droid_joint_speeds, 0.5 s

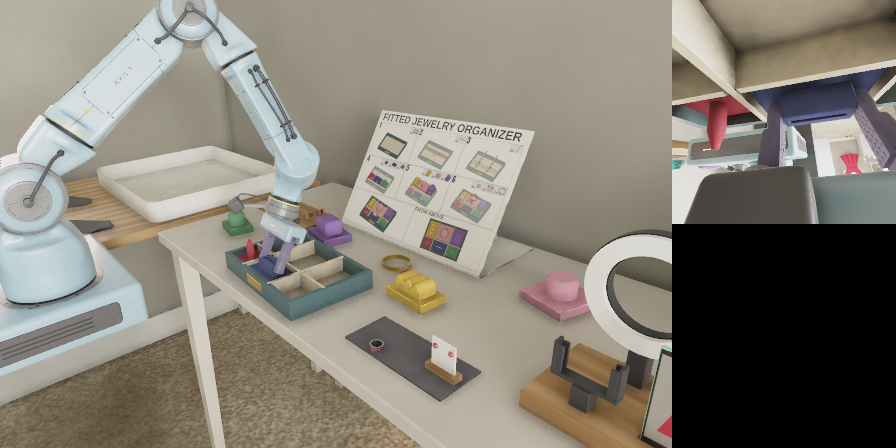R joints 6 45 -18 114 -8 57 -39, 415 -143 51, -45 4 -89, -6 -100 -1, 53. Torso joints 489. Camera -28 -949 481, 57 73 -37, 78 -63 -5

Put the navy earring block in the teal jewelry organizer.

[0.00, 0.02, 0.00, 0.00, 0.01, -0.03, 0.02, 0.40, 0.000]
